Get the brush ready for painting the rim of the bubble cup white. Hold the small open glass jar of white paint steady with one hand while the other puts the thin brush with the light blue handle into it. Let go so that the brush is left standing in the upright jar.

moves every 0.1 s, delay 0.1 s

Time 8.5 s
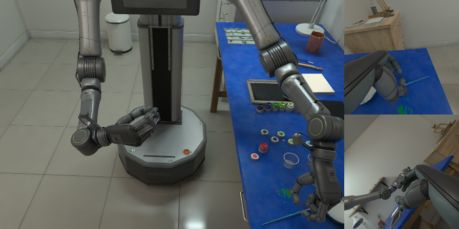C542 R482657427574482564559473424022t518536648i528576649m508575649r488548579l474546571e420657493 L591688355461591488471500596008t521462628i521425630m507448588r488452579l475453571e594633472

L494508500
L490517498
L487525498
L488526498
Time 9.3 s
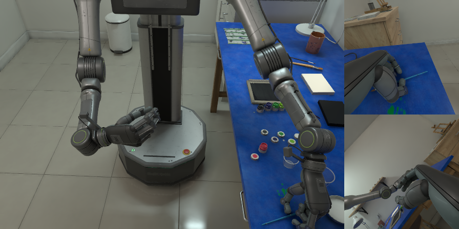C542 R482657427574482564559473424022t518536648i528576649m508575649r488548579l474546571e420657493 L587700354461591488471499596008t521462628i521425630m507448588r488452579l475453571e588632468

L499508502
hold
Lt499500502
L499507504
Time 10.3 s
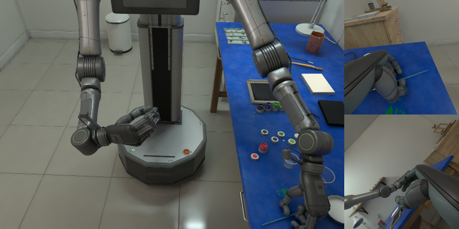C542 R482657427574482564559473424022t518536648i528576649m508575649r488548579l474546571e420657493 L586701354461591488471500596006t521462627i521427629m507449588r488452579l475453571e586631466

Li499497502
Lt497502502
L499502503
Lt498503502i499497501
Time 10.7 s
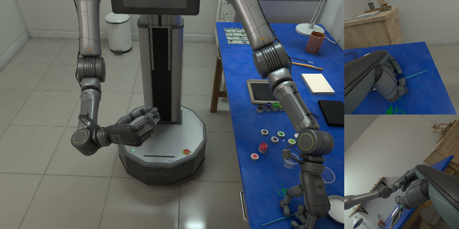C542 R482657427574482564559473424022t518536648i528576649m508575649r488548579l474546571e420657493 L586701354461591488471500596006t521462628i521426630m507449588r488452579l475453571e587632467

hold
Lt499500500i500501500
Lt500496500i501505500
Li501506500
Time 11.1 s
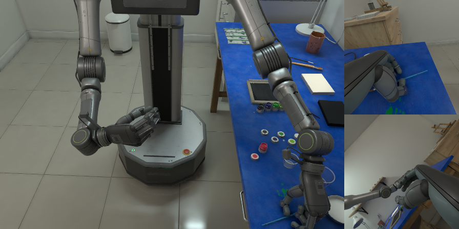C542 R482657427574482564559473424022t518536648i528576649m508575649r488548579l474546571e420657493 L586701354461591488471500596007t520462628i521425630m507449588r488452579l475453571e587631467

Li501505500
Lt500498500i501505500
Li500505500
Lt499498500i500505500
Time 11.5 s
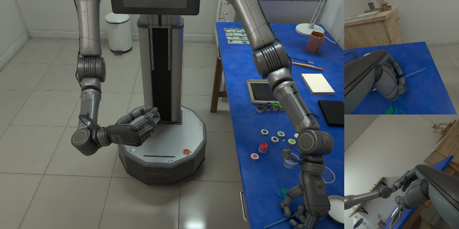C542 R482657427574482564559473424022t518536648i528576649m508575649r488548579l474546571e420657493 L587701354461591488471500596000t521458628i522432630m507449588r488452579l475453571e587631467

Lt499497500i500505500
Lt499496500
Li500503500
Lt500501500i500501500
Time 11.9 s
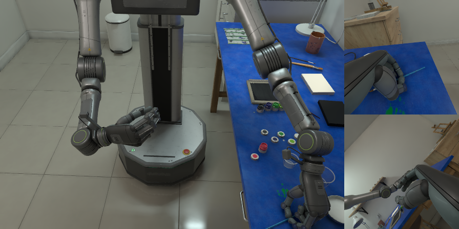C542 R482657427574482564559473424022t518536648i528576649m508575649r488548579l474546571e420657493 L586701354461591488471500596000t521455628i522437630m507449588r488452579l475453571e587631467

Lt500499499i501503498m500500499r500500498l500500498
Lt500498499i501504498m500500496r500500496l500500497
Lt500497499
R499499501 Lm500500496r500500496l501499497
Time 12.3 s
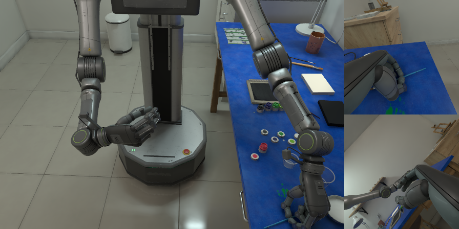C542 R482657427574482564559473424022t518536648i528576649m508575649r488548579l474546571e420657493 L587701354461591488471500596000t521455627i523437629m508449585r488452576l475453569e587631467

L498497503m500500496r500500497l501499497
L498492502m500500496r500500497l501499497
L499488501m500500496r500499497l500500497
L499484501t500498499i500502499m500499497l500499498
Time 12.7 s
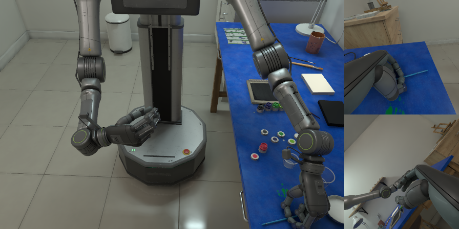C542 R482657427574482564559473424022t518536648i528576649m508575649r488548579l474546571e420657493 L586700354461591488471500596000t521455628i523438630m508448580r488452572l475452565e587632467

L499481502m500499499r500498499
L499479502m500500501l500500501
L499478501m500500502
L499479501r499500501
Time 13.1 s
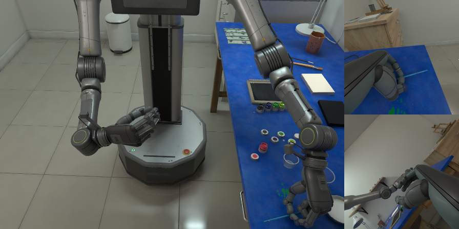C542 R482657427574482564559473424022t518536648i528576649m508575649r488548579l474546571e420657493 L586694354461591488470500596000t521456628i523438630m508448579r489450571l474452564e589633469

L498484502
hold
hold
hold
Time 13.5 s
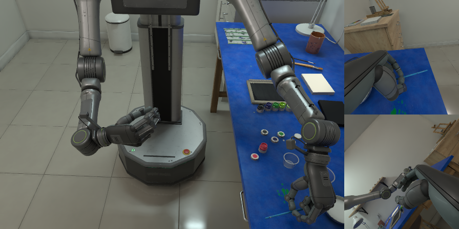C542 R482657427574482564559473424022t518536648i528576649m508575649r488548579l474546571e420657493 L586690354461591488471500596000t521456628i523438630m508448580r488451572l474452565e590633470

hold
L496489504500501502500
L492479506499502504500
L485473512499503509500
L478472517498504513500
